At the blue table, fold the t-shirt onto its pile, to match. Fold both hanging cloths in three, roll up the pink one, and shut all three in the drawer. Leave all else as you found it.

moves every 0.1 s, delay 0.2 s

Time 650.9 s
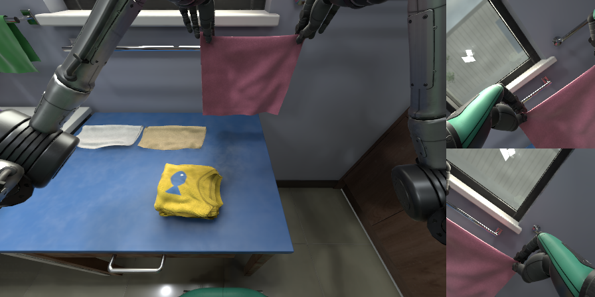C547 R547524364494586550498450586000t518537624i522551626m508549626r488547622l472549609e590561282 L493524364507587549496550413000t514460625i521447626m505447626r487452622l472451609e427547292 E500533

B497509500
B495517500
B493524500
B491531499
B489537499
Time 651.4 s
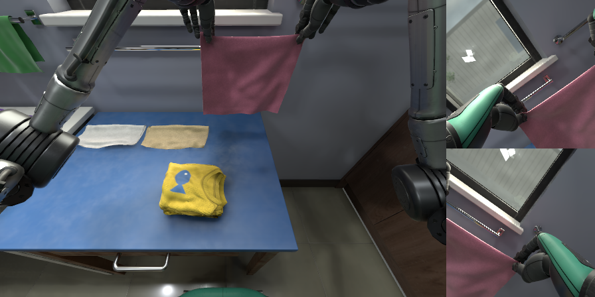C547 R547524364493586550498450586000t518537624i522551626m508549626r488547622l472549609e590561283 L493524364507587549496550413000t514460625i521447626m505447626r487452622l472451609e428547292 E500533

B488543499
B486548500
B484553499
B483557499
B483560499
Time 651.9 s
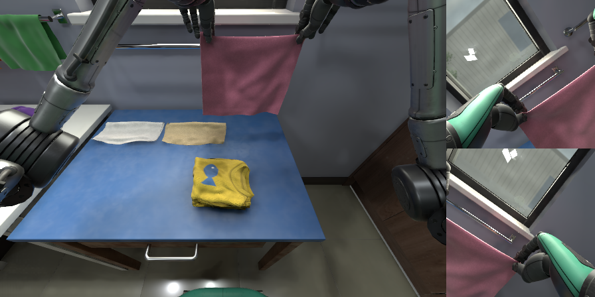C547 R547524364493586550498450586000t518537624i522551626m508549626r488547622l472549609e592561283 L493524364507587549496550413000t514460625i521447626m505447626r487452622l472451609e429547293 E500533

B482562499
B481563499
B481563499
B482562500
B482560499
